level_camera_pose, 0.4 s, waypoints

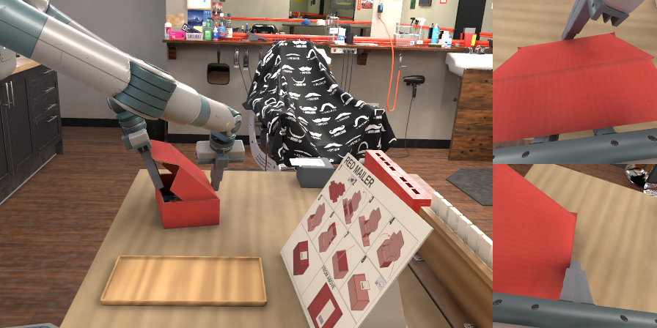R -76 519 1387, -12 88 45, 97 0 25, 0. L -239 496 1348, 33 94 8, 25 0 -97, 44. Base. Camera 594, 1 31 95, 100 -3 0
R481630597488588545597500525000 L440624587533594508525500403044 B500500500

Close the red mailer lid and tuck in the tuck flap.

L446627589533594509525500403044
